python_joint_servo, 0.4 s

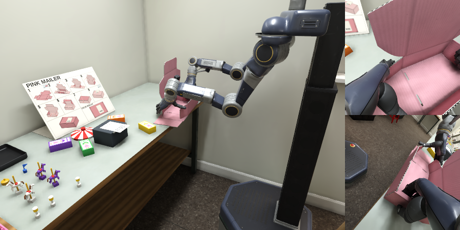R joints 11 53 -20 42 45 -96 -94, 578 -165 812, 2 -13 -99, -14 98 -13, 11, tips 16 37 122, 21 62 124, 4 63 124, -13 63 121, -27 63 109. L joints -17 33 33 73 18 -81 0, 573 100 822, -19 -57 -80, -98 2 22, 96, tips 15 36 106, 21 -130 107, 4 -131 108, -13 -130 104, -30 -124 85. Torso joints 573. Base. Camera -23 1152 1324, 45 -79 -41, -87 -49 -2
right.servo_j([0.199, 0.929, -0.351, 0.728, 0.793, -1.669, -1.645])
right.gripper.move(0.011)
right.move_thumb(0.016, 0.037, 0.122)
right.move_index(0.021, 0.062, 0.124)
right.move_middle(0.004, 0.063, 0.124)
right.move_ring(-0.013, 0.063, 0.121)
right.move_little(-0.027, 0.063, 0.109)
left.servo_j([-0.304, 0.568, 0.574, 1.270, 0.309, -1.411, 0.005])
left.gripper.move(0.096)
left.move_thumb(0.015, 0.036, 0.106)
left.move_index(0.021, -0.130, 0.107)
left.move_middle(0.004, -0.131, 0.108)
left.move_ring(-0.013, -0.130, 0.104)
left.move_little(-0.030, -0.124, 0.085)
torso.move(0.573)
base.move(0.000, 0.000, 0.000)

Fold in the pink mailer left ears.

right.servo_j([0.200, 0.931, -0.352, 0.726, 0.792, -1.669, -1.646])
right.gripper.move(0.000)
right.move_thumb(0.017, 0.054, 0.116)
right.move_index(0.020, 0.047, 0.120)
right.move_middle(0.004, 0.057, 0.123)
right.move_ring(-0.012, 0.062, 0.120)
right.move_little(-0.027, 0.060, 0.109)
left.servo_j([-0.305, 0.563, 0.575, 1.268, 0.311, -1.404, 0.001])
left.move_thumb(0.014, 0.034, 0.107)
left.move_index(0.021, -0.130, 0.108)
left.move_little(-0.031, -0.126, 0.084)
